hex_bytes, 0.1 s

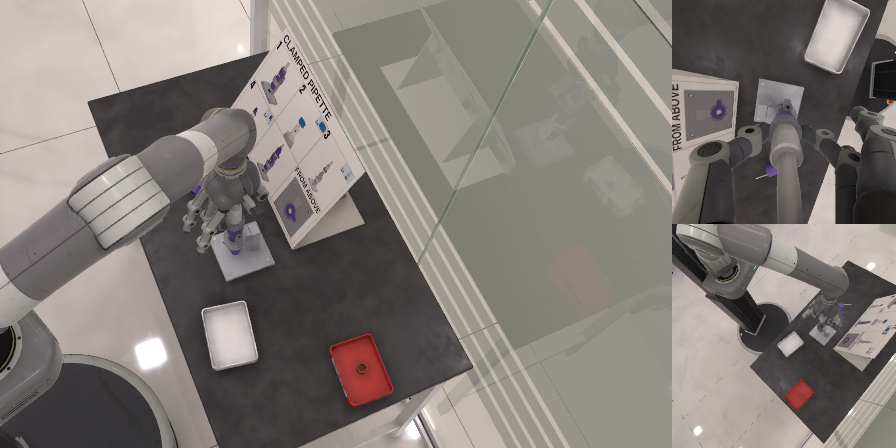R -63 1376 737, 4 100 -8, -84 -1 -55, 35, tips 0 -29 175, 30 95 176, 0 30 177, -30 95 176. Camera 1555, 10 88 47, 99 -11 0

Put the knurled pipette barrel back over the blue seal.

800800800800800800DD9800800800800800800800800800800800800
